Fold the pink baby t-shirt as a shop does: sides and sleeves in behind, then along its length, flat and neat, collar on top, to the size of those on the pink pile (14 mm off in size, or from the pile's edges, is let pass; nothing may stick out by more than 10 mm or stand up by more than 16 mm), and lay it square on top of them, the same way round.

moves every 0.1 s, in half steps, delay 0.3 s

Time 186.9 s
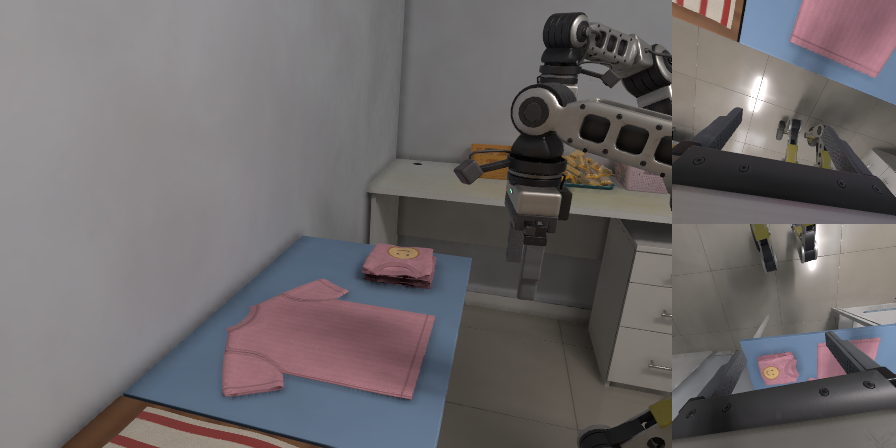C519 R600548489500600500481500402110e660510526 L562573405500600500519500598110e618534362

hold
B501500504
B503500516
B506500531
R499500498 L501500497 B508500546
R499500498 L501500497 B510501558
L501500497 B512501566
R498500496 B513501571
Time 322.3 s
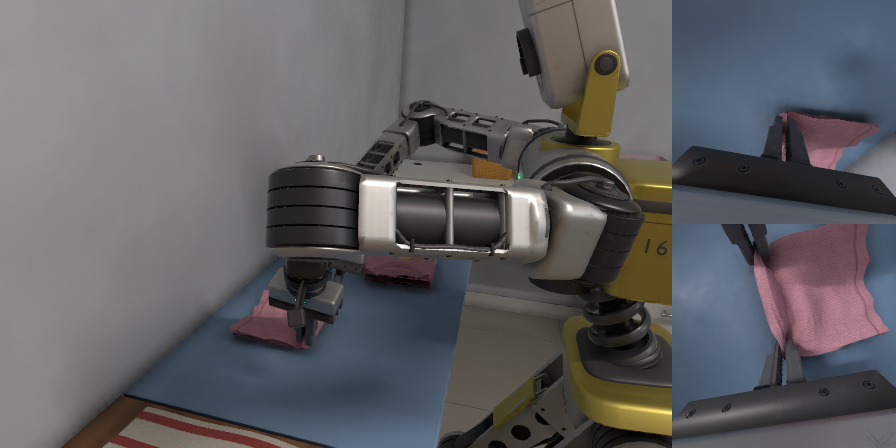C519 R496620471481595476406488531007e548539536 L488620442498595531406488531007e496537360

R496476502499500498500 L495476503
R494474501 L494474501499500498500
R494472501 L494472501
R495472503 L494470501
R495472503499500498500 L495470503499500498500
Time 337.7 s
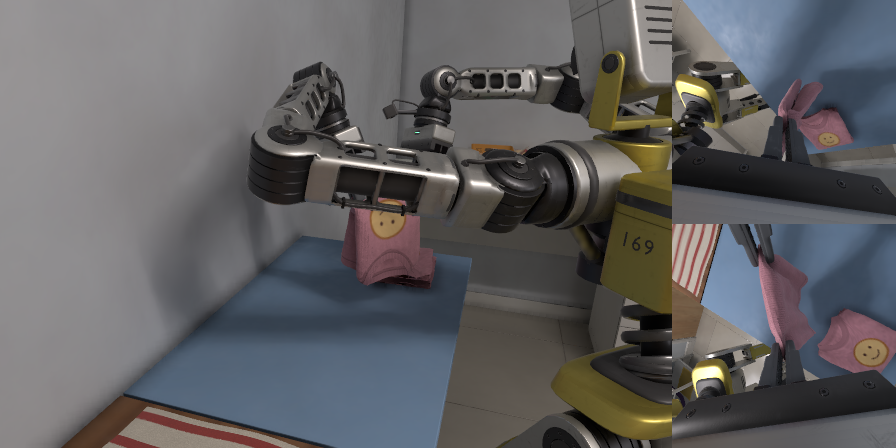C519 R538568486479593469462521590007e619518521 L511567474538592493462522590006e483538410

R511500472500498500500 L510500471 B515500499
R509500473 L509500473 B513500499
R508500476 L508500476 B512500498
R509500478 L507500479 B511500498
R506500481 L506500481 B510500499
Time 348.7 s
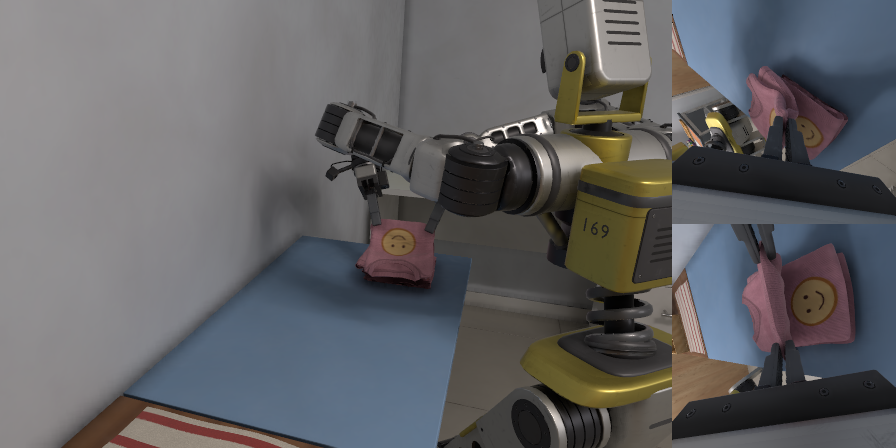C519 R554600523459581458520553583006e646538550 L526600531518581444520552583006e504538493

R503516514 L503518514
R503514514503500501500 L503516514502500499500
R504516513 L503516516
R504516513 L503516514
R503514514502500499500 L504516512
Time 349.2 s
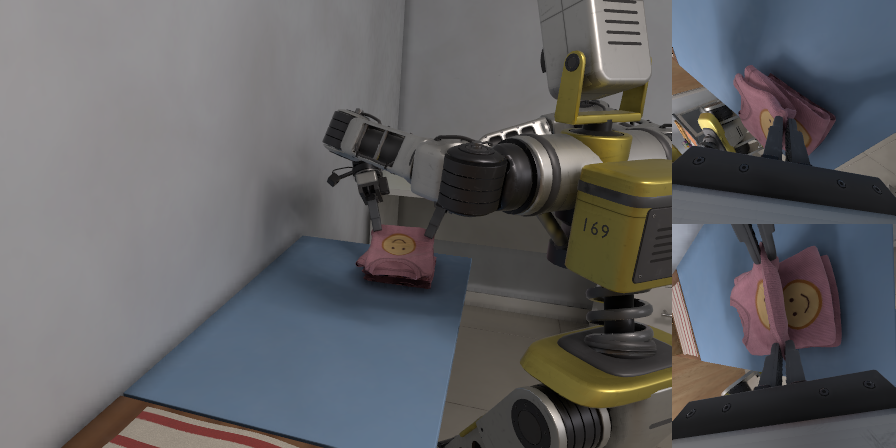C519 R555605527459582460520551583006e646539550 L526604535518582445520551584006e507542496

R502514513 L504514512502500499500
R503512510 L504514512
R504512512502500499500 L502514513503502501500
R504512513 L502512513503500501500
R504510512 L502510513502500499500
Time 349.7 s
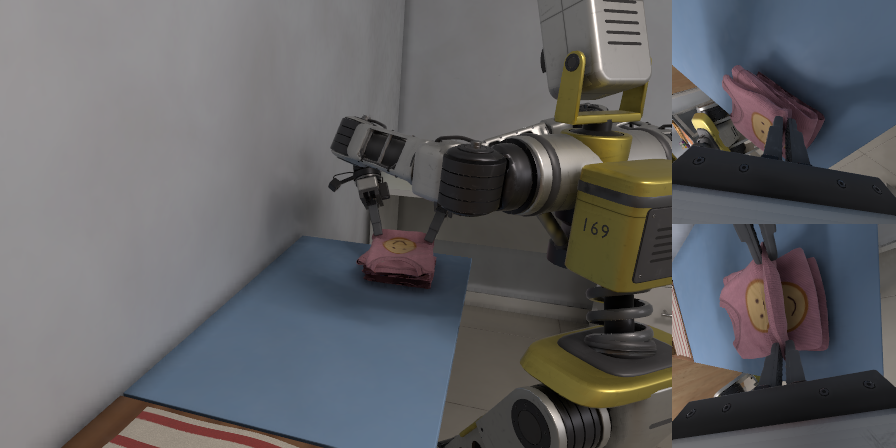C519 R555609530459582461520550584006e647542550 L527608539519582446520550584006e511545499

R503510510502502499500 L504510512502500499500
R501508511 L503510510
R501506511504500498500 L503508510504500500500
R501504506
hold
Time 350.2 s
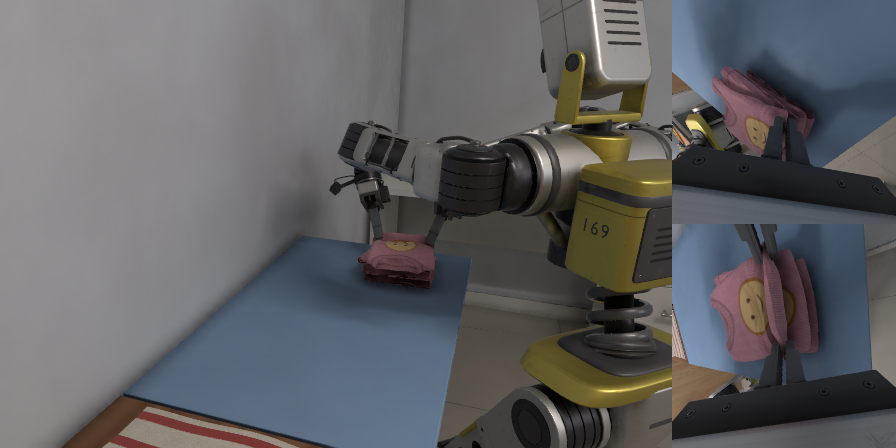C519 R556611533459583462521549585007e647543550 L528611542519583448520549585006e514548501

hold
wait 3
R501502502500502500500 L499502503500502500500
hold
R500502500500504500500 L502502504500502500500
R500502500 L500502504500504500500
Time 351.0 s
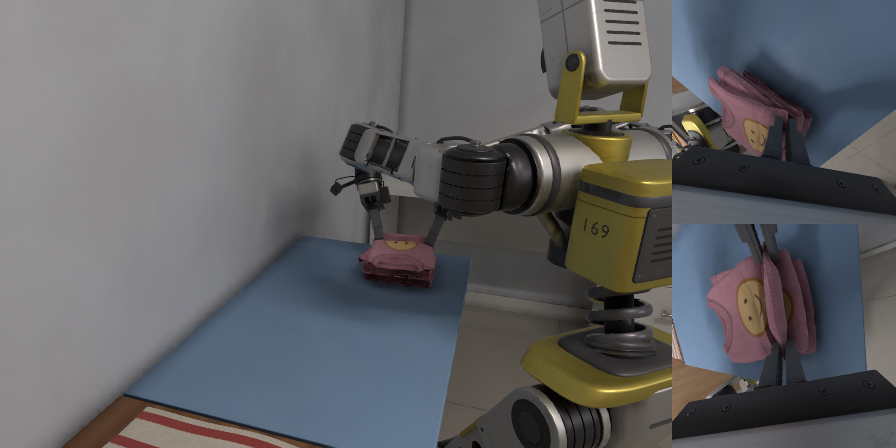C519 R556612534460584463521548585007e647543550 L528612542519584449521548585007e515548501

R501502502500504500500 L501502506
R501502502500504500500 L503502505500504500500
R500502500500506500500 L503502505502506499500
L501502506
R501502502502504499500 L501502506500504500500
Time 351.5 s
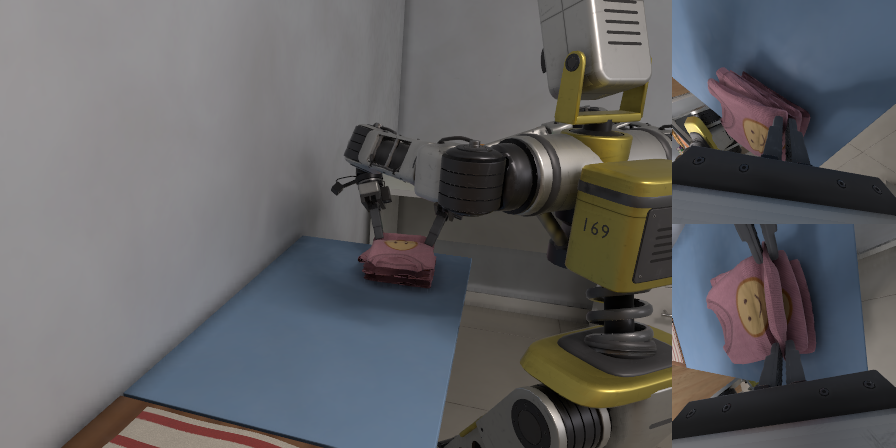C519 R556612534458583464523548584007e648543551 L529612543517583448523548584007e517549502

R501502502502504499500 L501502506500504500500
R498502501500504500500 L500502504500504500500
R498502501
R501502502499502498500 L501502502
hold
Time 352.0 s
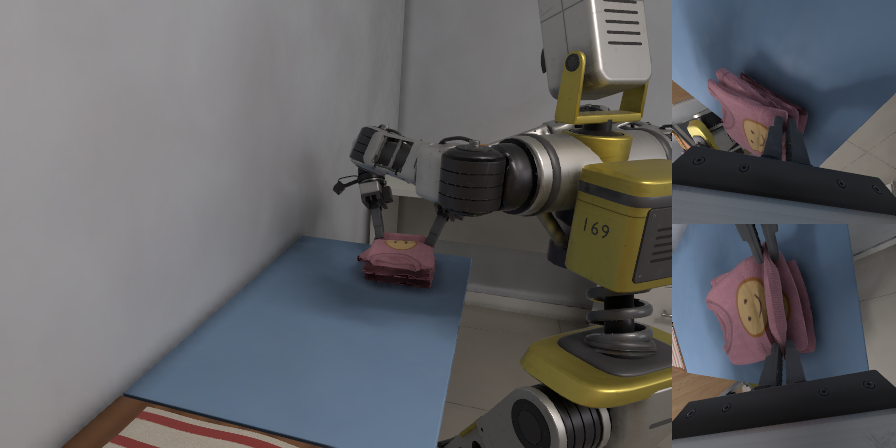C519 R556612534457583466526548584007e648542550 L529612544515583447527548583007e520550503

hold
R498502501
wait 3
R498496496 L499494498
R498490492500500500500 L499488494
R496484488498500501500 L497484490500500500500
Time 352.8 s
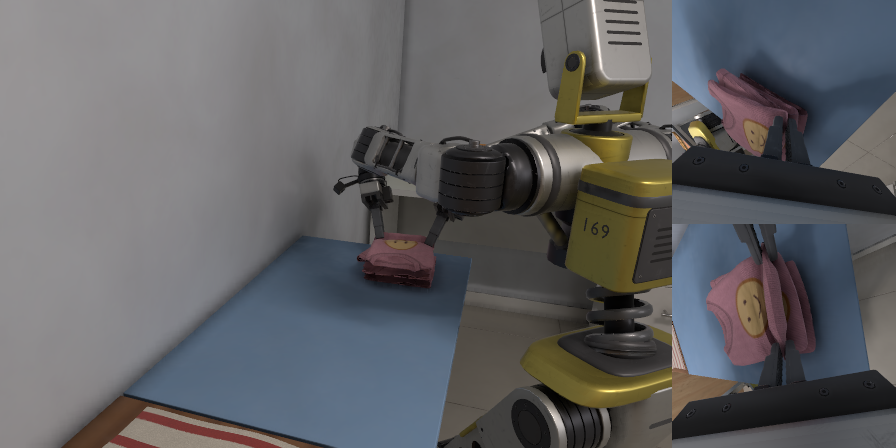C519 R556612534457584466527548583007e648542550 L529612544515583447527548583007e521550504

R498482487 L496482487498498501500
R498480487498498501500 L497480486
R497478486498498501500 L497478484498498501500
R497480484498498501500 L496478482
R496480482498498501500 L496478482496498500500
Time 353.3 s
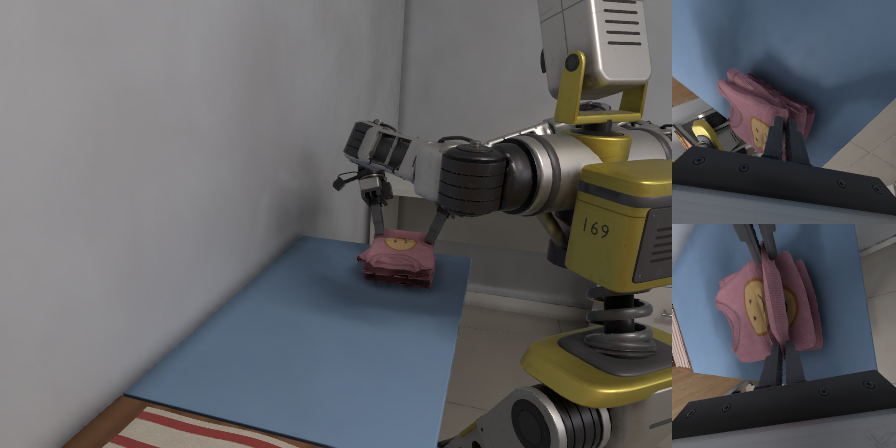C519 R556608532457583465527549583006e648540550 L528608542515583446526549583006e515546501

R496478482496498500500 L497478479e484476490
R497476481496498500500 L496476478498498501500e480470486
R497476479498498501500 L495474476498498501500e475476481
R496476478498498501500 L495474476496498502500
R496474478498496501500 L494474474496498502500
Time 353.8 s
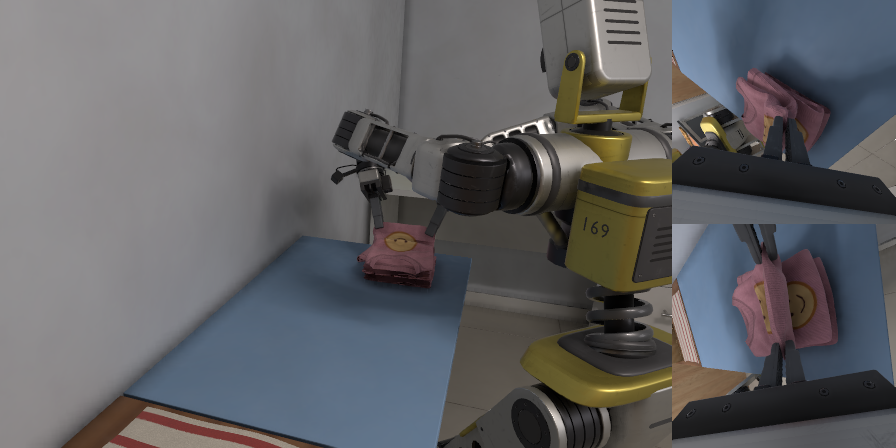C519 R555602527457582462525551582006e648537550 L527602537515582445525551583006e510540497

R497474477498496501500 L495474471497496499500
R496474473498498501500 L495472471
R496474473497498499500 L495472471500498500500
R496472473 L494472470498498501500
R495472471500496500500 L494472470498496501500
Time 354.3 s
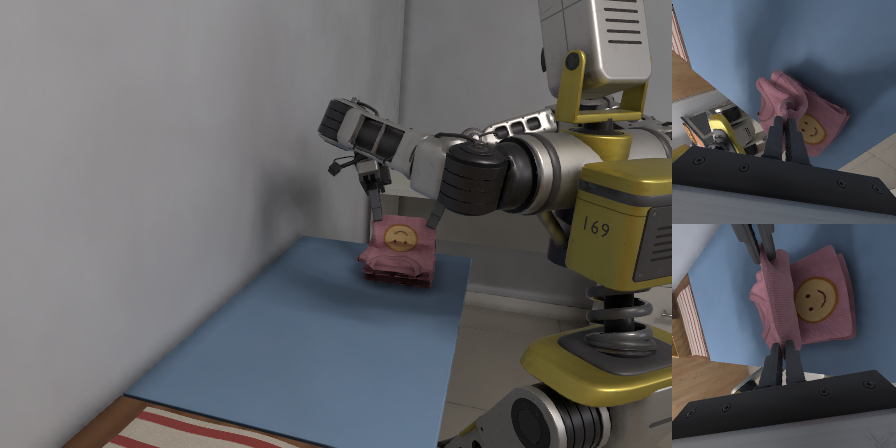C519 R554596521457581460522553582006e647533549 L526595529517581444522553582006e503535491

R495472471 L495472467
R497472470498496501500 L495470467500496500500
R496474469 L496472464
R496474469500496500500 L496472464499498498500
R496474464 L494474461499496498500
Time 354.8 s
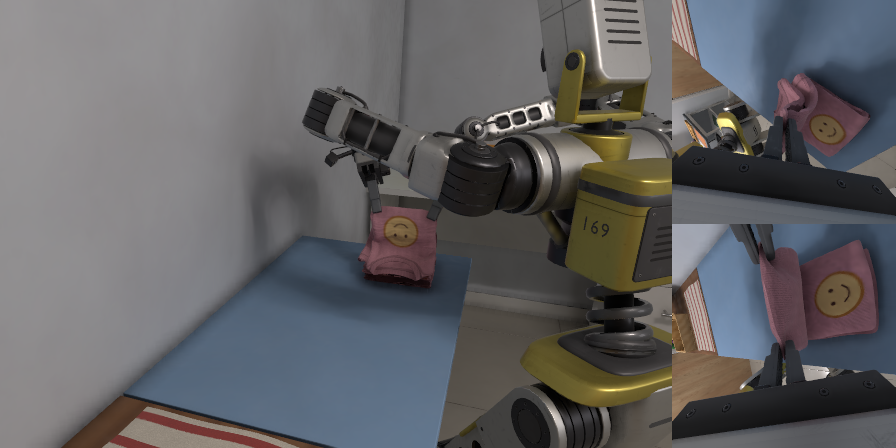C519 R553588513458581458520553582006e645529548 L524587521518581444519553583006e496530483

R497478462500496500500 L493476459e478484460
R496480460500496500500 L493478454500496500500e479482457
R496482460500496500500 L495482453498496501500
R495488462e484480490 L495490458
R495496467498498501500e482486491 L495498467500498500500
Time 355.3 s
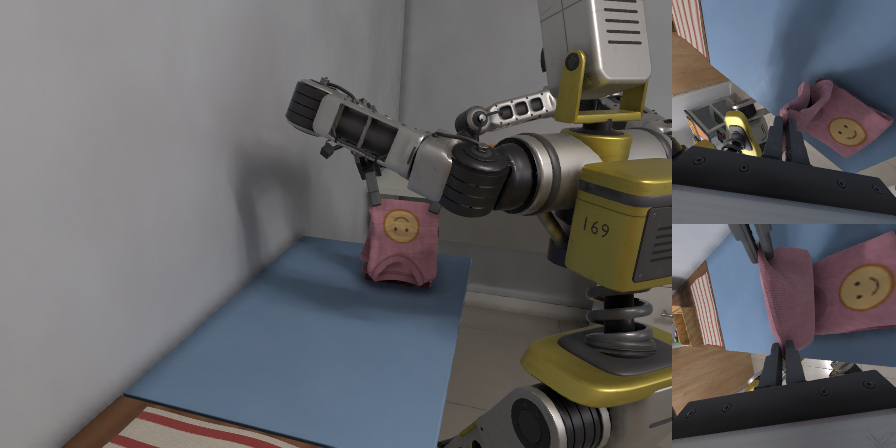C519 R551582504460581457517553583006e642524546 L523580510520581445517553583006e490525473

R496508473 L496508473
R496518478 L496516478
R498522487 L496520487
R499522498 L499522498
R501520511 L503522510
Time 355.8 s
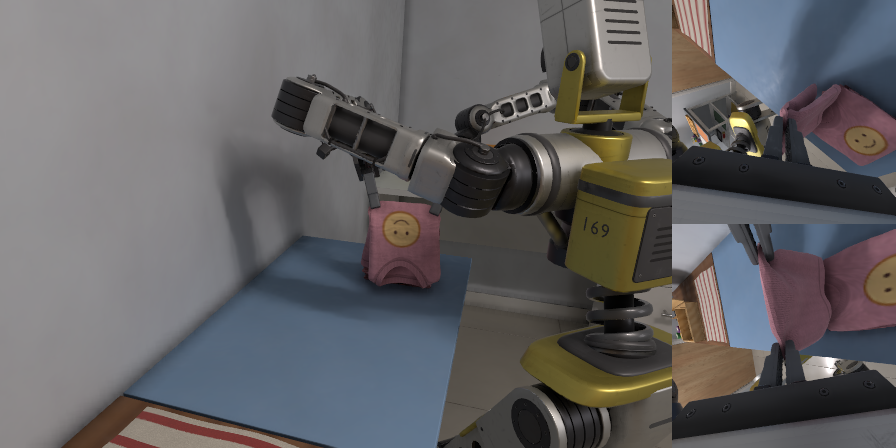C519 R550582495460581456515553583006e638521544 L521581501521581445515553584006e485526465

R503520519 L503520519
R505518524 L503518525
R505514529 L506514530
R507510537 L507512537
R510508542 L508508543
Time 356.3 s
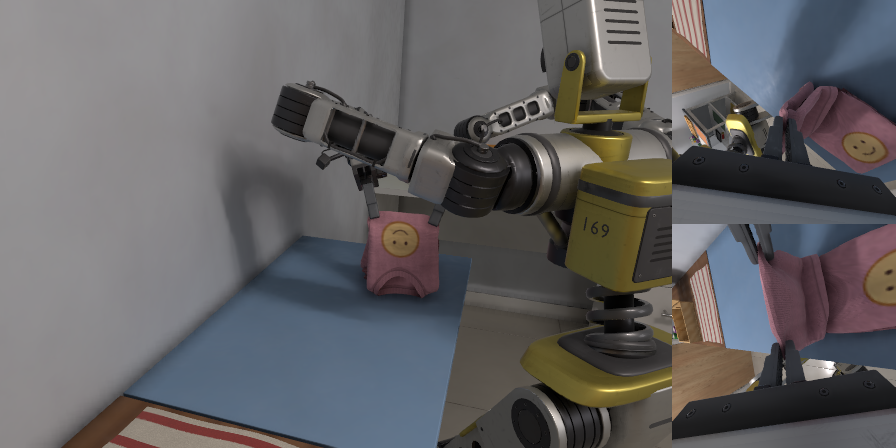C519 R550588498460580456516553583006e638525546 L522586504521581445516553583006e486528468

R509508545 L509508545
R508510543 L510510547e528502542
R507512541 L508514543
R506516539 L506516539
R505520538 L506520535
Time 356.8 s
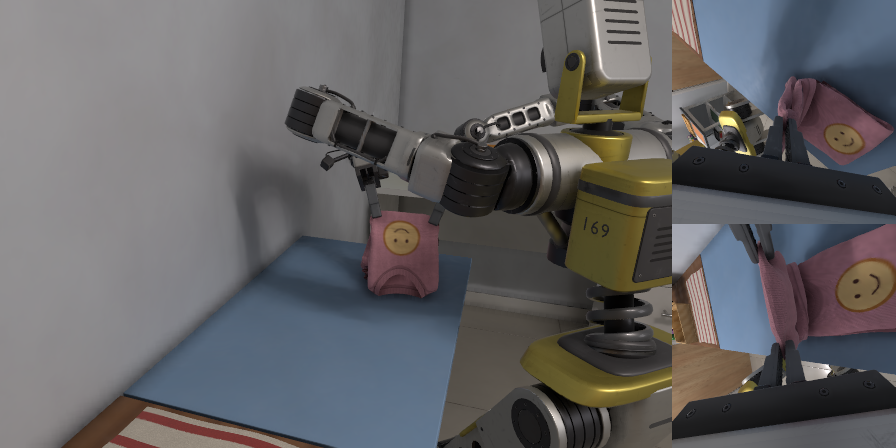C519 R553590509460580456515553583006e643529548 L524589515521581445516553583006e492530478

R507524532 L505524533
R506524530 L505526533
R506524530502500499500 L506526530
R505526529 L505526529
R503526525502500499500 L504526527
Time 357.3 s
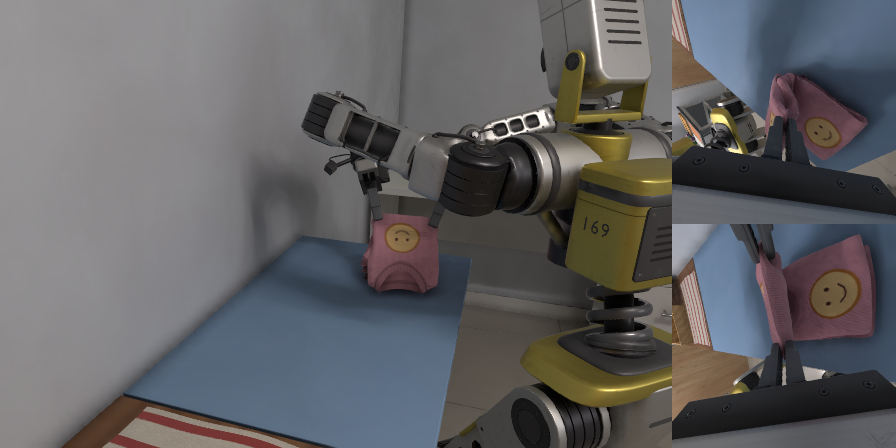C519 R554595518460580456515553583006e646535550 L526595525521581445516553583006e498534487

R503526525 L505526524502500499500
R504526522502500499500 L504526522
R504524522 L504526522504500500500
R503522521502500499500 L504524522
R503522521 L503524521
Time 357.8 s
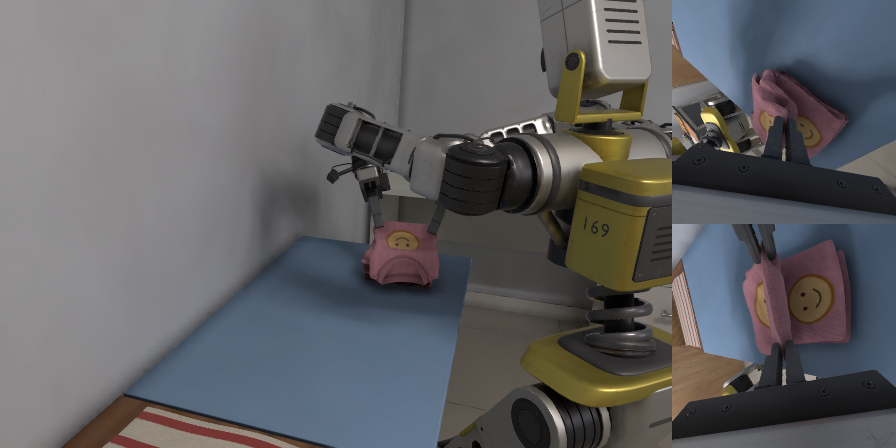C519 R556602525461581457516552584006e647539550 L527602532521581445516552584006e504539493

R504522518502500499500 L503522519502500499500
R504520518503502501500 L503522519
R503516519504502500500 L503518519503500501500
R504516518 L504518518503500501500
R503514516502500499500 L502516517504500500500
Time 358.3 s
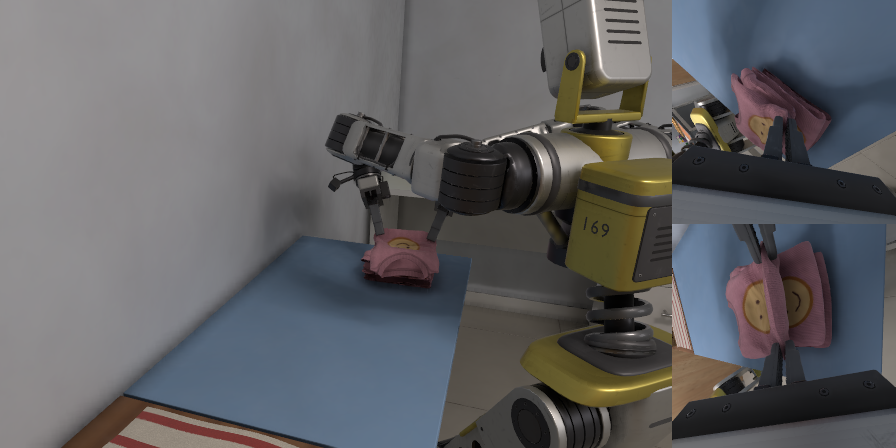C519 R557608530461582458516551585006e647543551 L528608537521582447516551585006e509544497

R503512516502500499500 L503514516
R503510514504500498500 L503510514504500500500
R503508510 L503506510
hold
hold
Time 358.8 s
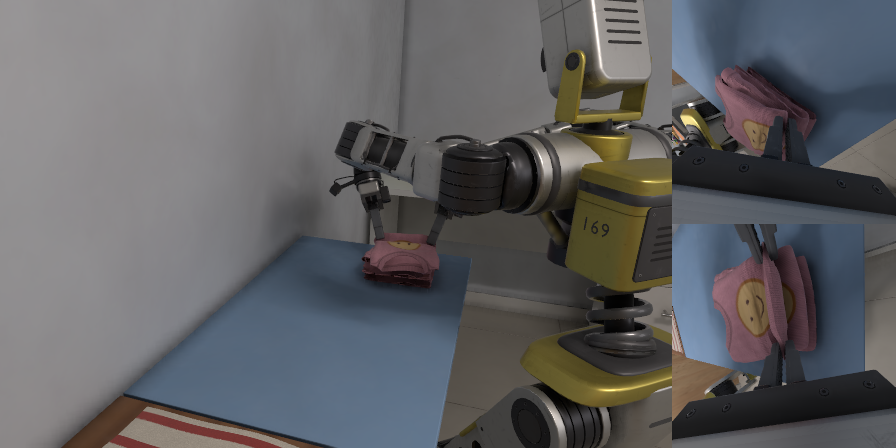C519 R557612535461583461517548586007e647544551 L529611541521583449516548586006e513547500

hold
hold
hold
hold
hold
hold
hold
hold
hold
hold
hold
hold
hold
hold
L500502500
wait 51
R499502503502500499504 L499502503502500499505
R499502503503500501508 L500502504502500499508
R500502504504500500500 L501504506504500498500
R501502506508500498507 L502504508508500498508
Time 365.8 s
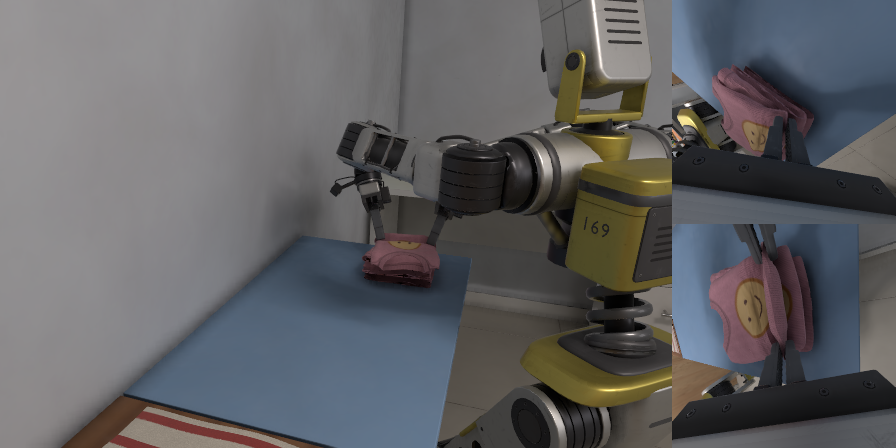C519 R558612535462584461517548586011e647544551 L529612542521584450516547587012e513547500

R500502509510500497500 L502504508511500499500
R501504511511500499507 L501504511511502499506
R501502511513502498500 L503502514512502496500
R503500510514502497503 L503502514513502496503
R502500508514500497500 L504502512514500497500
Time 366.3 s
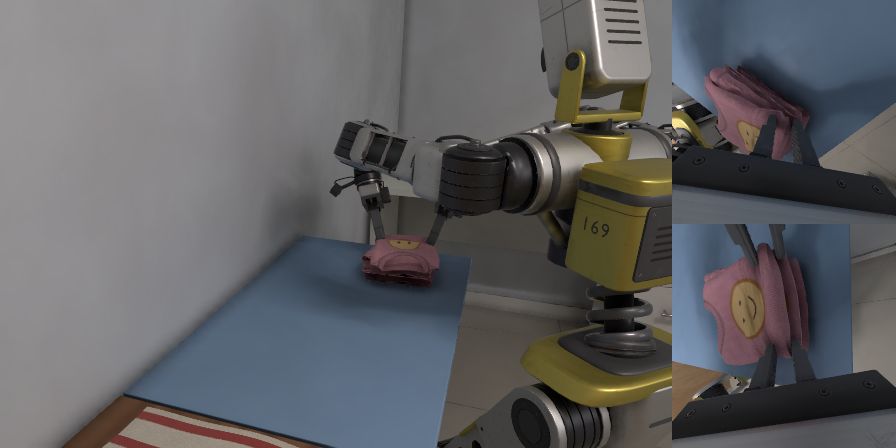C519 R558613537463587467517541589029e647542550 L529612544522587456517541589028e511546499

R503498510514500497500e491472495 L504500512514500497500
R502498508512502496500 L504500512514500497500
R501498506512502496500 L503498510513502498503
R500500504508500498500 L502498508508502498500
R501500502506500499503 L501500506506500499500e498490501
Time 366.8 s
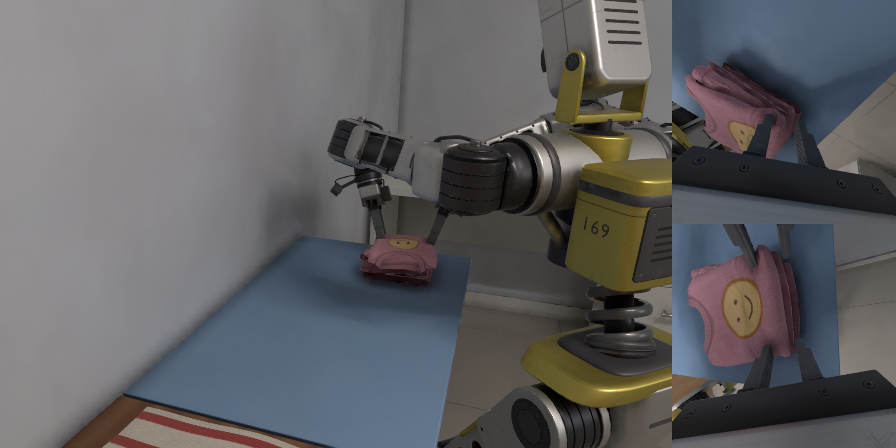C519 R558612540465591479519529594032e645536550 L530613547524591467519529594031e508545496

R501496502 L499498503
R500492500504500498500 L500492500504500498500
R500486500504502498500 L499486498504502500500
R501482497506502499500 L499480498506502499500
R503476496508502498500 L500474496509502500500
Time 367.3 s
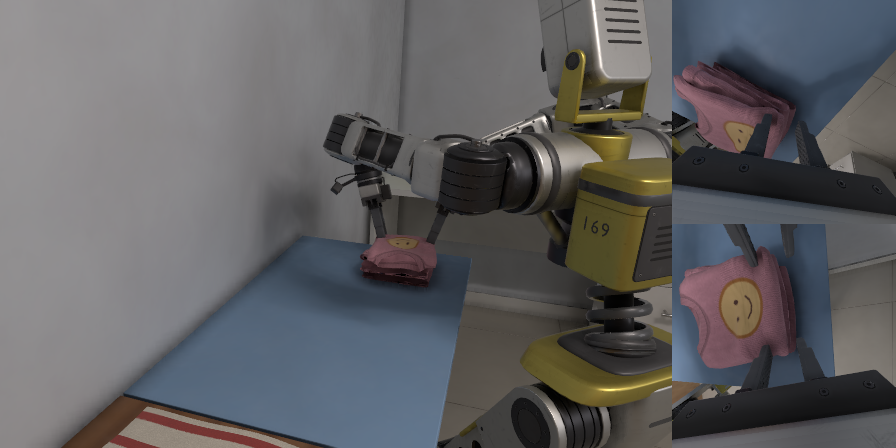C519 R559611540466593484520524595035e644533549 L530612548525592471520524595034e506543495

R502474495510502497500 L499472494511502499503
R501472493512502496500 L498472492513504498500
R504474489513502496504 L498474487513504498503
R507476479513502494500 L497476477512502501500
R509480464511500495500 L497478466512500501504
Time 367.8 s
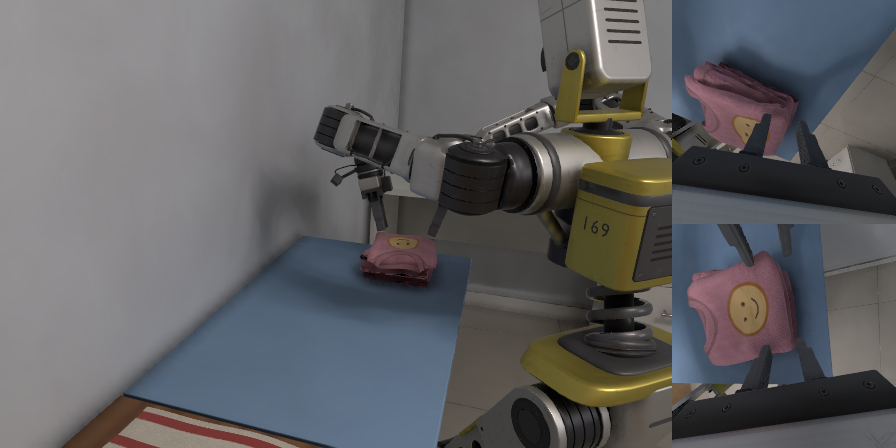C519 R559605539467594492522516596035e643525547 L530605547525594479522515596037e501538490

R511482450508500494500 L496480451512500501500
R510486439508500494504 L493484441510500502500
R507490438506500495500 L492492439508500503500
R506498444504500496500 L494498443506500504504
R504502449503500496500e472474476 L497502448504500504500
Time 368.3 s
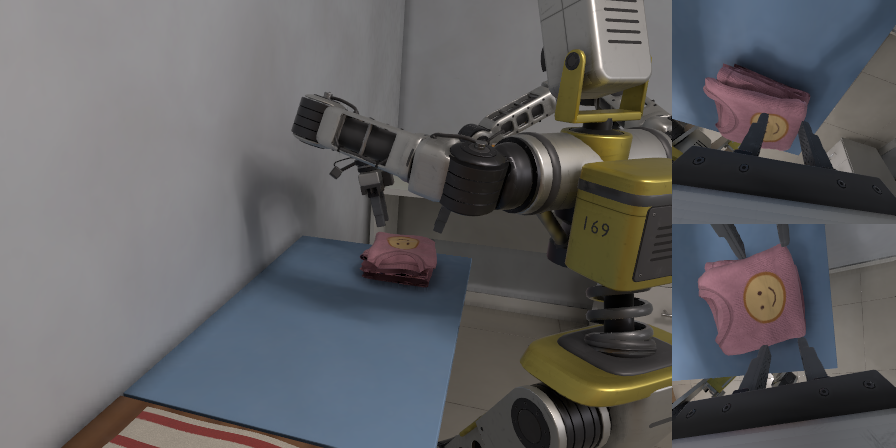C519 R561600529472596502524505597043e639514542 L529600537524597489523505597043e490532477

R503502452504500498500 L496504451504500503500e481492458
R501504457 L494504456503500501500
R501506462501500497503 L494506461502500504503
R499508467 L497508466
R498508474 L497508472501502502500
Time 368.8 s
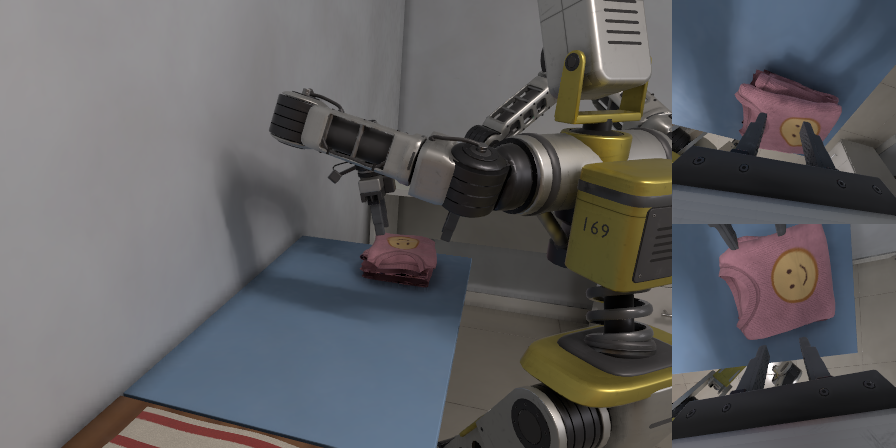C519 R562600515475597505524501597043e632508536 L527600523521598494523501597047e484530464

R500506482 L497506481
R499504489 L498504487501500502500
R499502494 L499502494
R499502498502500499500
hold
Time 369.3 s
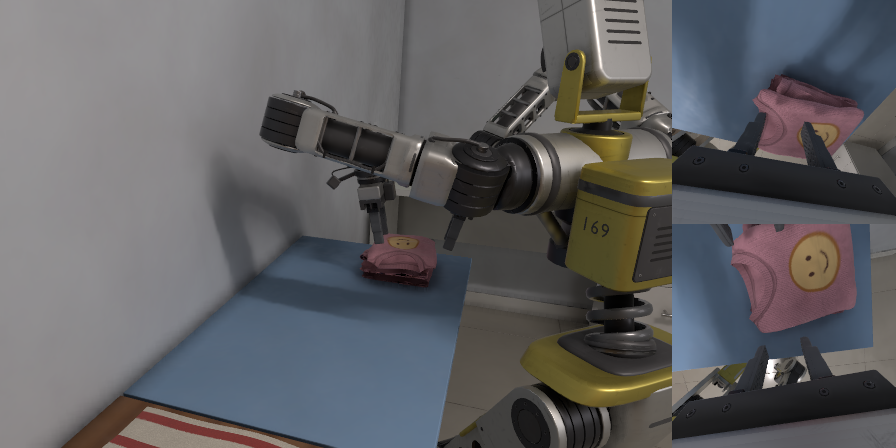C519 R562602509476597505524501597046e628507534 L527602517519598495524500597050e481531458

hold
R500504500 L500502500
R500510500 L501506502499500498500
R498520501499500503500 L501512502
R499528503 L502516504499500498497
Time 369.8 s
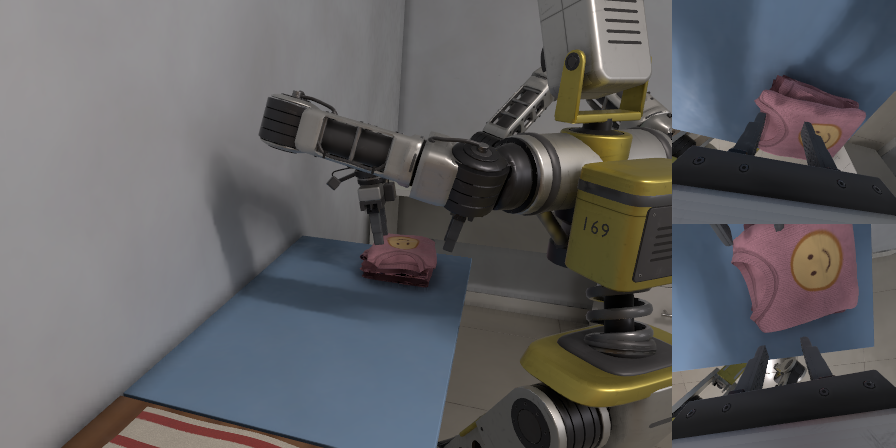C519 R562602509476597506524500597046e627507533 L527602516519598495523500597050e481531458

R500530504502500504500 L502518504
R497530504 L502520504501500497500
R496528502501500502500 L504520503501500497500
R495524503 L504520503499500498500
R496520504 L503520505499500498500
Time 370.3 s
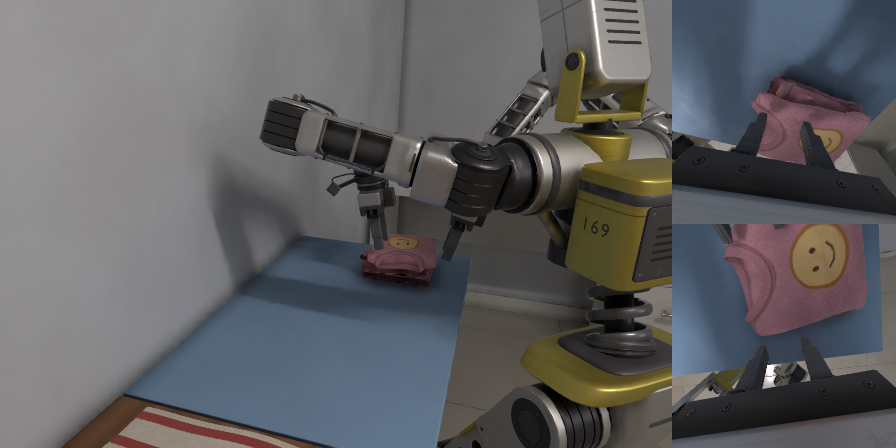C519 R562609510474596507524500597046e624510534 L527606517521598495523500597047e481533460

R496516502 L503518505501500497500
R496510502 L501512502501500497496
R496506502 L501506502499500498500
L501504502
L500502500
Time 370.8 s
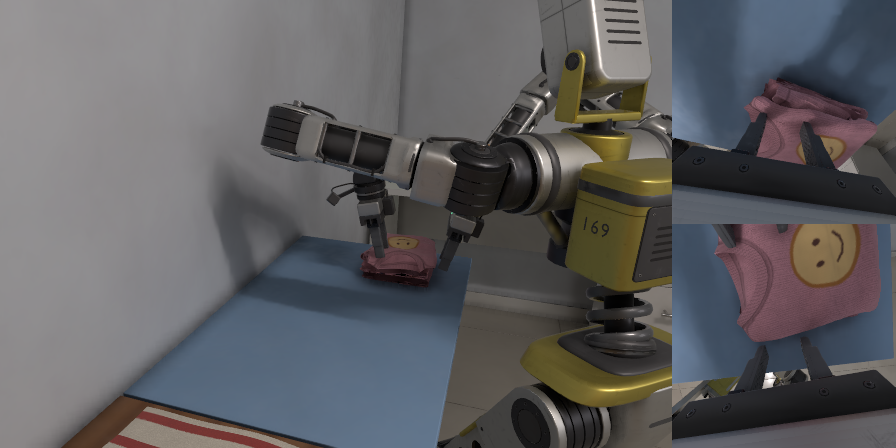C519 R560614510474596507524500597046e621513534 L528611518523597495523500597045e481535461

R497500499 L497500499500502500500
R496500500 L496500502
R494500501500502500500 L495500503500504500500
R494500501
R494500501500502500500 L495500503500504500500
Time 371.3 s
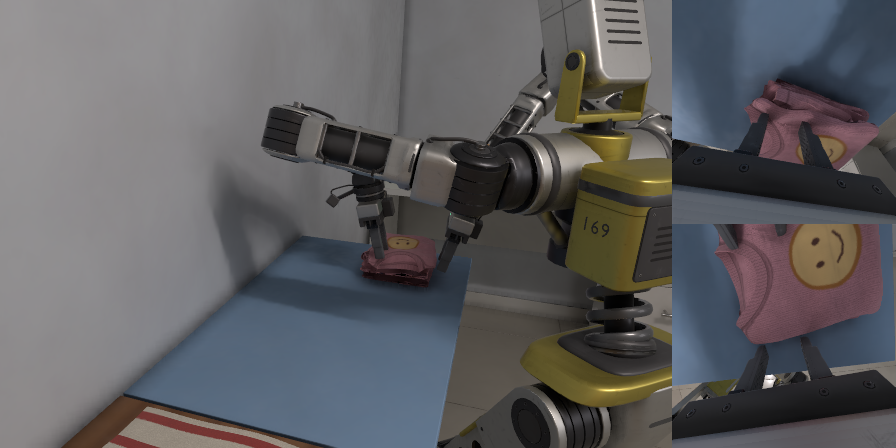C519 R560614510474596507524500597046e621514534 L527611518523597494524500597043e481536461

R494500501500502500500 L493502504500504500500
R494500501500504500500 L495502503500504500500
R494500501 L494500501500504500500
R495500503501502502500 L494500501
R495500503 L495500503500502500500
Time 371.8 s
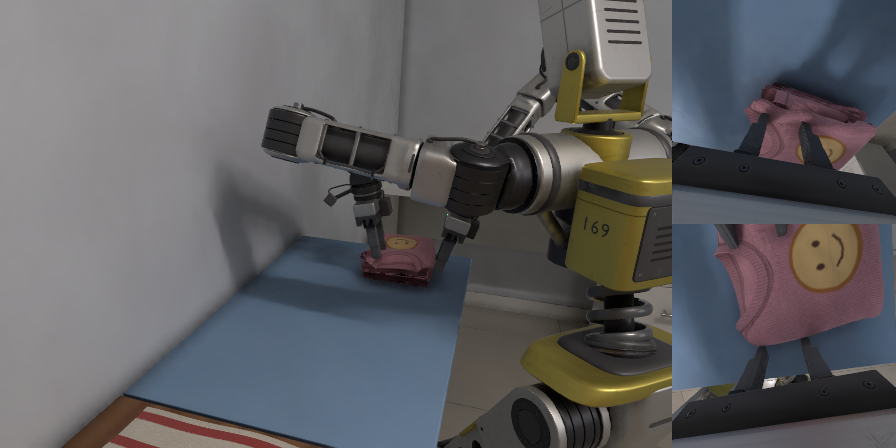C519 R558614511474596507526500596046e620514534 L526611519523597493528500596043e481536462

R494500501500502500500 L496500502500504500500
L496500502
R497500499 L496502502
R498500501
L498500501501502502500
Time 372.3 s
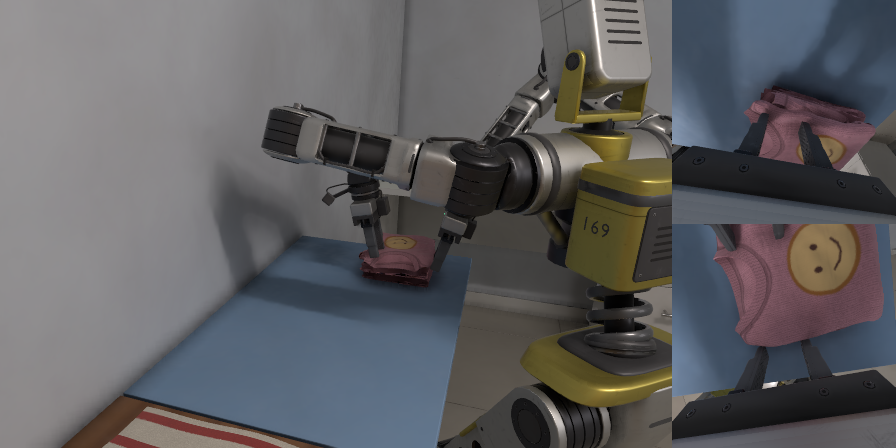C519 R557614511474596508528500596046e619515534 L525611519523597493531500595043e481536462

hold
L500500500500500500500
hold
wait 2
L500498500
L500496500
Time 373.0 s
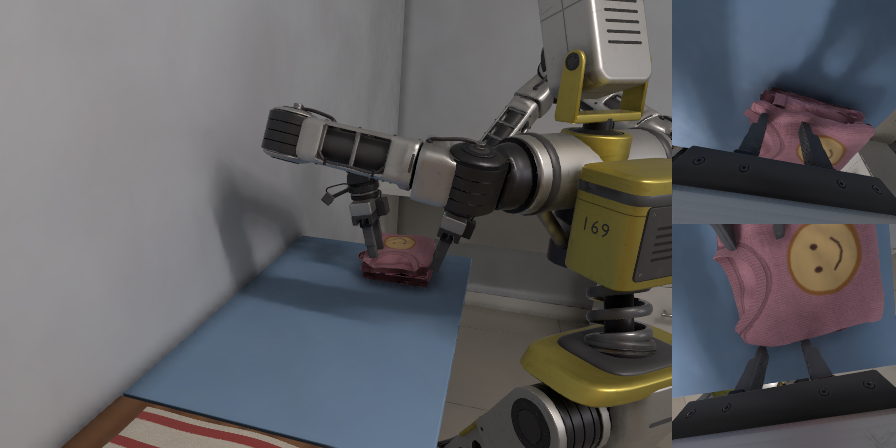C519 R556614511474596508528500596046e619515534 L525611519523597493531500595043e482536462

L500492500
L500490500501500502500e502488499
L500486500
L498484501501500502495
L496484500500500504500
L492486502501502506496
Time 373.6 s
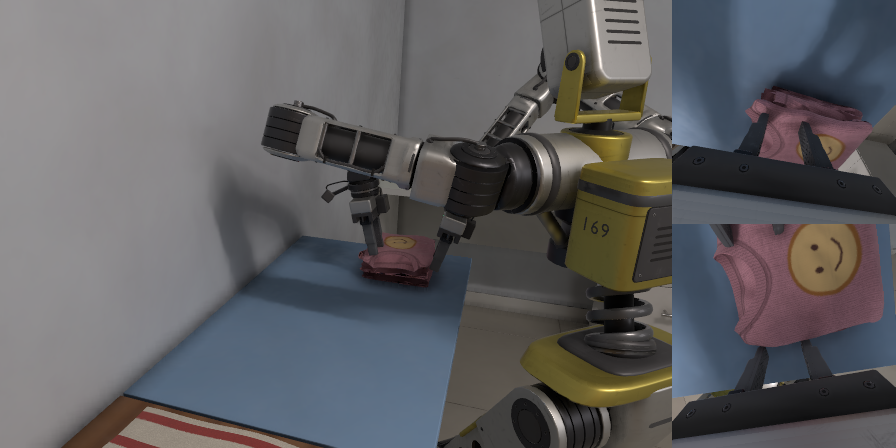C519 R556614511474596508528500596046e619515534 L525609519522597493531500595043e482534462

L482486509504502507500
L469488513504502507495
L461490512503502510500
L464496513503502510497
L470502511502502508500
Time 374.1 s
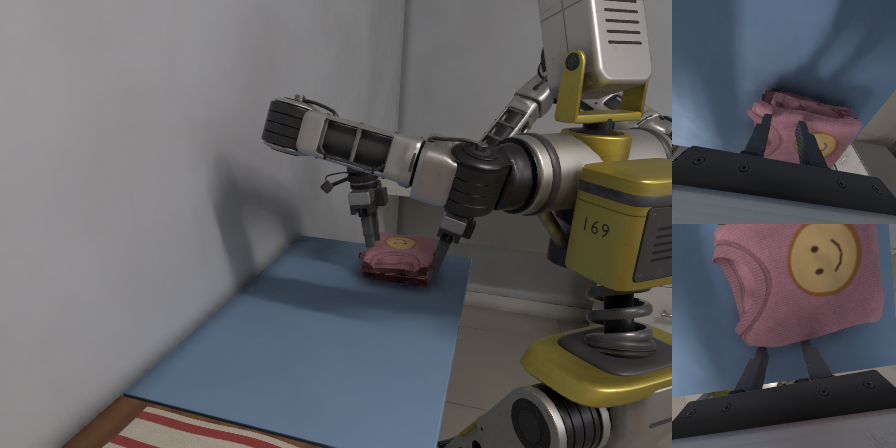C519 R556614511473596508528500596046e619515534 L521605521517598495532500595029e482533461

L473508509502504508500
L479510506
L485512505503502505500
L488510504
L494508501501500502497
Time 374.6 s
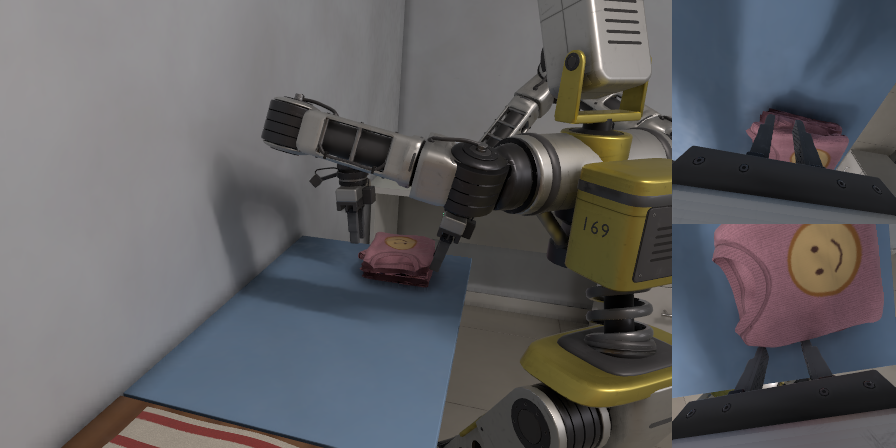C519 R556614511473596508528500596046e619515534 L513606524510599496534500594026e482532461

hold
hold
hold
hold
hold
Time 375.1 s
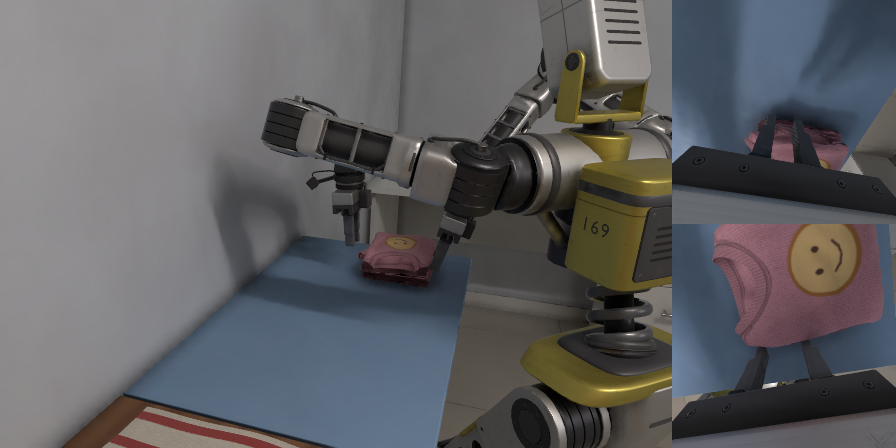C519 R556614511474596508528500596046e619515534 L511607524508600497535500594023e482533461

R500496500 L500508500499500498500
R502494499500500500497 L500516500497498495500
R502492499500500500509 L500524500497498490500
R504490498500500500508 L502526499496498488497
R504488500 L505522497496496487500
R504488500 L510514497496496487500
R502490499 L510508497496496488500
R502492499500498500497 L507504496498498492500
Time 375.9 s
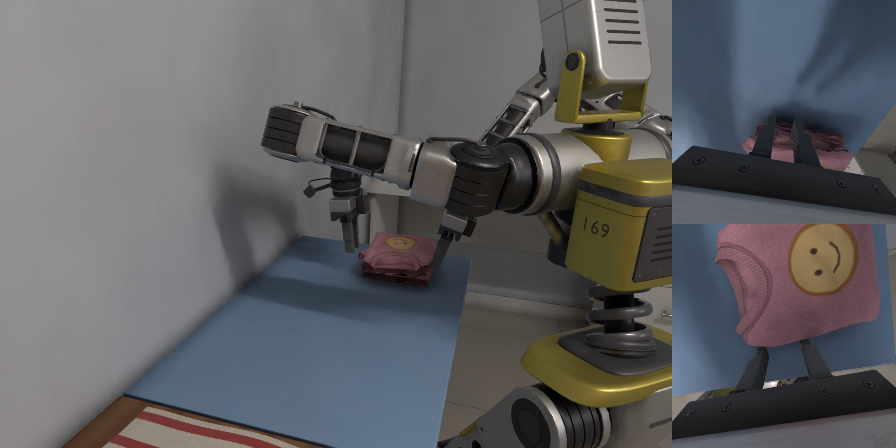C519 R557612511473596508528500596044e620513534 L511613524515599495533500594020e481537462

R500494500e503492496
R498492501 L504500498499500498500e502496504
R494488501500498500500 L504500500499498498500e502496504
R490484503500498500494 L506500499499496498500e501498502
R488484504501496502500 L507500496499496498500
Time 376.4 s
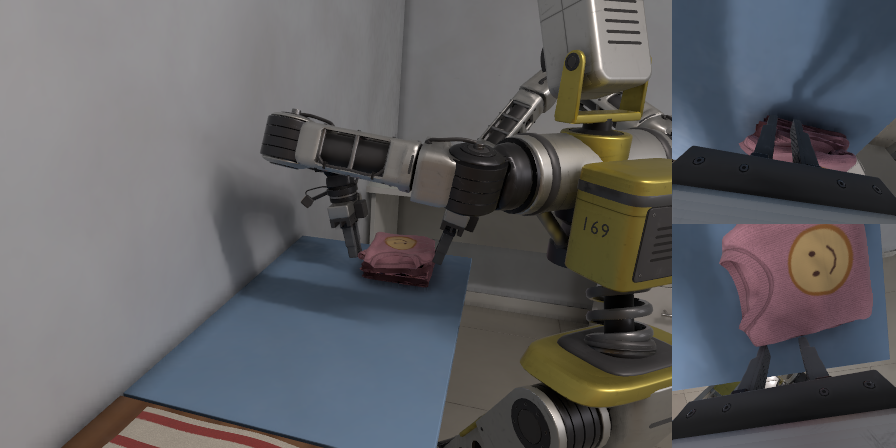C519 R557610511473596508527500596041e621511533 L513614523523597493531500595020e481538461

R484486503501496502495 L507500496498496496500
R482492504 L508500498498496496500
R478498504498498501500 L508500498500496496500
R476502505 L508500498501496497500
R474502506501498502493 L507500496499496498500
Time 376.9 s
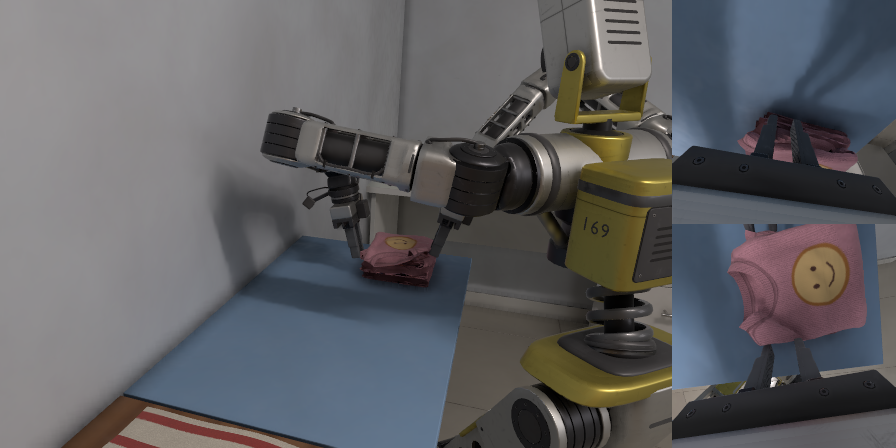C519 R554606511472596507524500597030e622511533 L515614523525596492528500596020e481538461

R476504505 L505500497498496496500
R478504504 L506500499
R482504504 L504500500499498498500
R488502504
R495504503 L502498499499498498500
